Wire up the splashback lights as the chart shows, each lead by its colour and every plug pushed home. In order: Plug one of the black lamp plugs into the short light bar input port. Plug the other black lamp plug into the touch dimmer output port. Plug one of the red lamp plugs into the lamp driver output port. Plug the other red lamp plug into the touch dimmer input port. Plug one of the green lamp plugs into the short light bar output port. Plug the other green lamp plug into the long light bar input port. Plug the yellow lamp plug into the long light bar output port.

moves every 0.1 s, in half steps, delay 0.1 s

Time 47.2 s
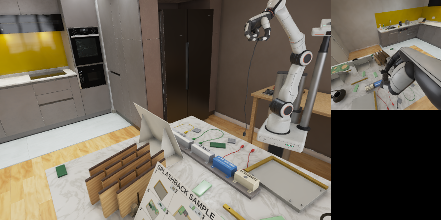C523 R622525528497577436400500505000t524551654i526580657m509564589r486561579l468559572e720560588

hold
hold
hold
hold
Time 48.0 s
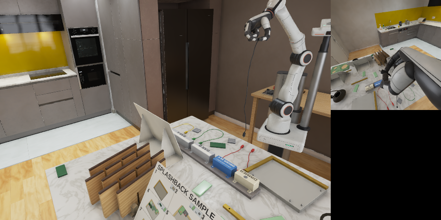C523 R622525528497577436400500505000t524551654i526580657m509564589r486561579l469559572e720560588

hold
hold
hold
hold
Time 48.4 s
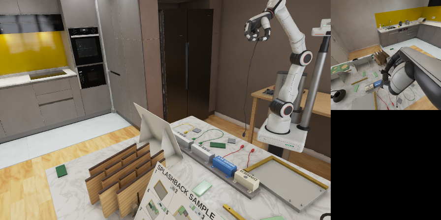C523 R622525528497577436400500505000t524551654i526580657m509564589r486561579l469559572e720560588

hold
hold
hold
R502500494
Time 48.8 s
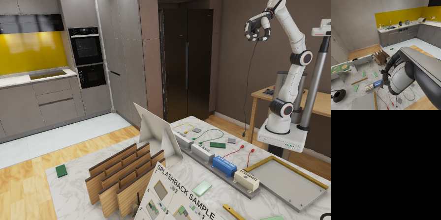C523 R622525528497577436400500505000t524551654i526580657m509564589r486561579l469559572e720560588

R504500486
R508500474
R512500462
R514500454
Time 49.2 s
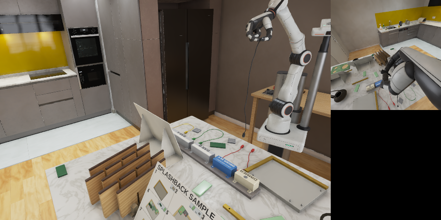C523 R624525524497577436400500505000t524551654i526580657m509564589r486561579l468559572e720560590

R516500448498498500500
R516500444498496500500
R518500440498492498500
R520502430496486496500
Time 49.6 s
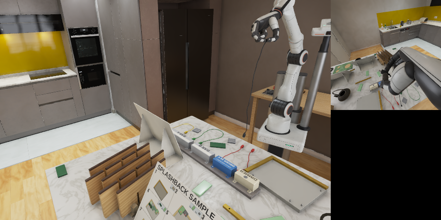C523 R627525512498577436400500503000t524551654i526580657m509564589r486561579l468559572e717559593

R520504422494480494500
R522504412492474490500
R524502404492470490500
R526504398492472492500
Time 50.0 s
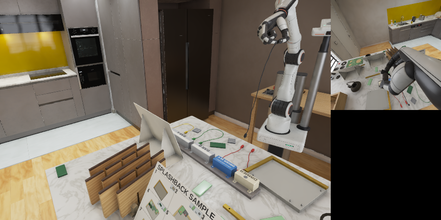C523 R633526494512574434401505487000t524551654i526580657m509564589r486561579l468559572e710558590

R530504394490478492500
R532506394490484494500
R532508394492490496500
R534510394492494498500
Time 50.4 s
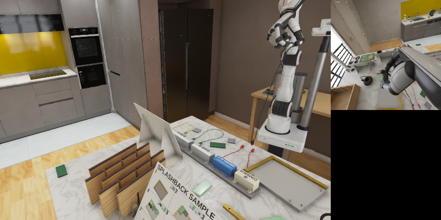C523 R639527474524571434404509474000t524551654i526580657m509564589r486561579l468559572e701558582

R532514396492496498500
R528526410492496498500
R522540424492498498500
R514546448
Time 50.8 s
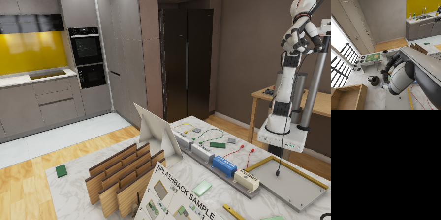C523 R647532450528569433405509469000t524551654i526580657m509564589r486561579l469559572e697558574

R506544472496504498500
R498540490502510494500
R494534498508514490500
R492540502512520490500
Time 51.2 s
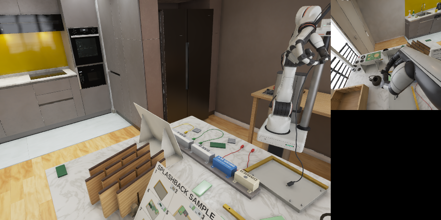C523 R648541443527567432405511472000t524551654i526580657m509564589r486561579l468559572e698558575

R490550510514526490500t503522488i504480489
R486566530512530490500
R478576552510532492500
R468576574508534494500
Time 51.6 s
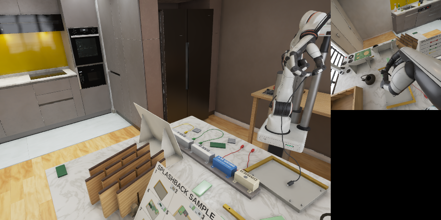C523 R645555447519571433402521494000t524551654i526580657m509564589r486561579l468559572e699558576

R460572588508534496500
R458572592510532498500
R456574590510532498500
R458578584512532498500
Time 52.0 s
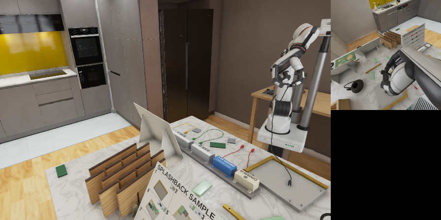C523 R636571465505574433405524519000t523551654i527580657m509564589r486561579l468559572e705558591

R458584582514532500500
R458590576514530500500
R458592570514528500500
R456596566514528500500
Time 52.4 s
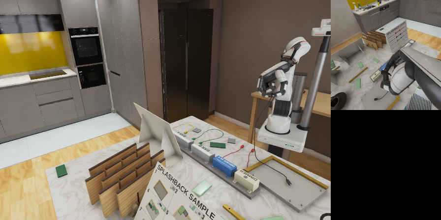C523 R626590482491578438412523541000t523551654i527580657m509564589r486561579l468559572e710559599

R456598562514528502500
R452602560516528502500
R452600554516526502500
R446602552516524502500
